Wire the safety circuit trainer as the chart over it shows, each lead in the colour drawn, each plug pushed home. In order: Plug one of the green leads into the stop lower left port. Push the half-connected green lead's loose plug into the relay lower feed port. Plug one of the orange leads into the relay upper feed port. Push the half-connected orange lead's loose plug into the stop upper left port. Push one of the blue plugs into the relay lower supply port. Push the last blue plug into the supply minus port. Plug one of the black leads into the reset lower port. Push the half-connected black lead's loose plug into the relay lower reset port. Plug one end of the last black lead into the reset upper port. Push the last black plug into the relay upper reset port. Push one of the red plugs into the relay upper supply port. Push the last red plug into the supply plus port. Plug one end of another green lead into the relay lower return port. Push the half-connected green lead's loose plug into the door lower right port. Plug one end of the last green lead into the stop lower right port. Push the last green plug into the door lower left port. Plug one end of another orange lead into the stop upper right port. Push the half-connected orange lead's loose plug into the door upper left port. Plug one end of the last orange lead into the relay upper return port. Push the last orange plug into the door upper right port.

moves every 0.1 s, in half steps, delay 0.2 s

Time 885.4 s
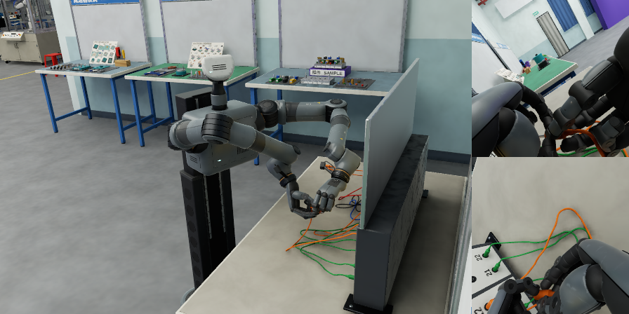C523 R555692580580513442466591475008t517533624i525559625m506557625r487540566e477609576 L559693575471593477550535579000t516467607i525445609m506456563r486457557e596637690

Rm500494500
Rt500502500i500498499m500498499
Rt501514496i499492497m500494496r500500499
Rt502524491i499487495m500490493r500500497
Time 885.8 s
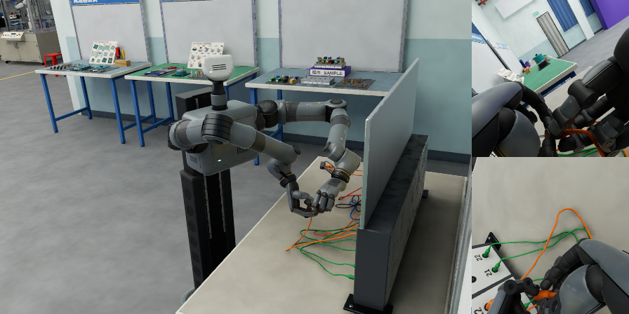C523 R555692580580513442466591475007t517532623i525558625m506552625r487540566e477609576 L559693575471593477550535579000t516467607i525445609m506456563r486457557e596637690

R500500500t503527489i499485495m500487493 Lt504491496
Rt503521492i499487496m500490495r500500497
Rr500500497
Rt503521492i499486495m500491495
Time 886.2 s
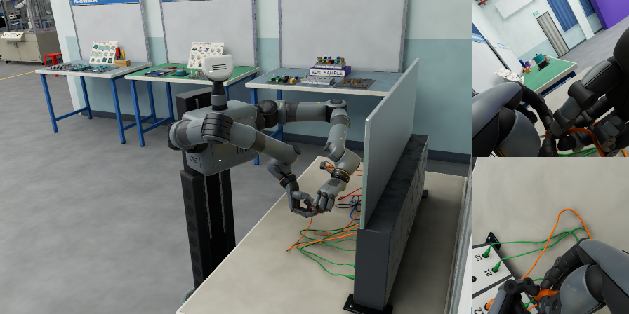C523 R555692580580513442466591475001t517536623i524558625m506549624r487540564e477609576 L559693575471593477550535579000t517467607i525445609m506456563r486457557e596637690

Rt503522492r500500497
hold
Rr500501497 Lt502495498i500505497
Lt500499500i500501500
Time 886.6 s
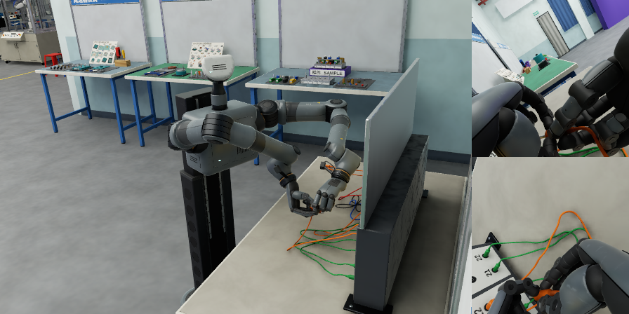C523 R555692580580513442466591475001t517535623i524557625m506548624r487540561e477609576 L559693575471593477550535579000t517467607i525445609m506456563r486457557e596637690

Lt500501500i500499500
Rm500491495r500501498 Lt500501500i500498500
Lt500502499i500498499
Lt500502500i500497500
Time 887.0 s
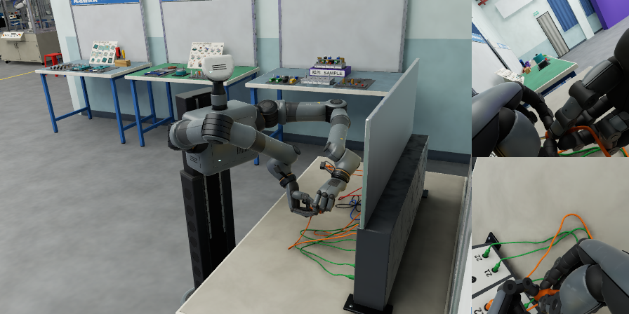C523 R555692580580513442466591475001t517536623i524558625m506548624r487541558e477609576 L559693575471593477550535579002t517468608i525444609m506456563r486457557e596637690

Lt501508501i501491500m500501504r500501503
Lt501509500i501490500m500500506r500502506
Lt501509500i501493500m500500506r500503507
Lm500500506r500501506
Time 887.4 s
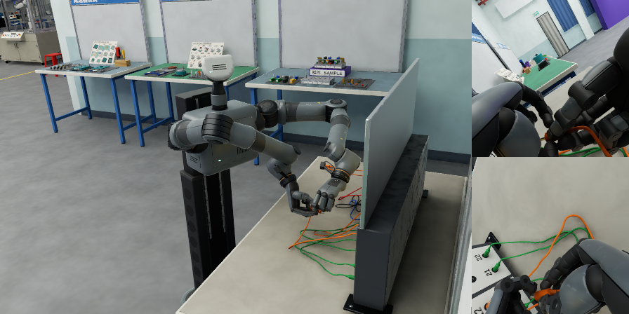C523 R555692580580513442467591475000t517536623i524558625m506547623r487542556e477609576 L559693575471593477550535579010t517474608i525437609m506456565r487458558e596637690

L500498500m500500505r500500504
L503496500m500500504
L510490497t500499499r500500502
L522482495502498499500t500498500r500500501
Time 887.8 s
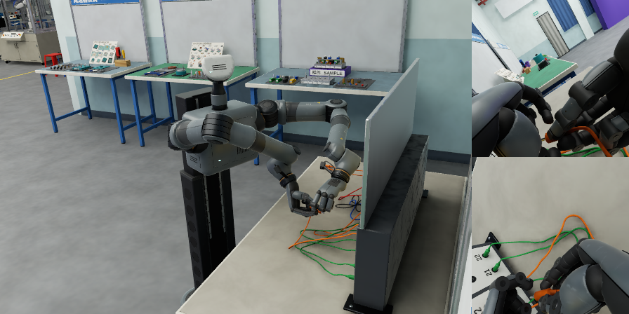C523 R555692580580513442466591475000t517536623i524558625m506547623r487542556e477609576 L559692575471593477550535579019t517481608i526433609m506456573r487460565e596637690

L533474507503496498500t500496500m500500501
R500498497498500501500 L548474531508490494500t500495500
R508494484495496504500 L559476555513484490500e499452557
R518486458492490509500 L565480576514480489500e495446571
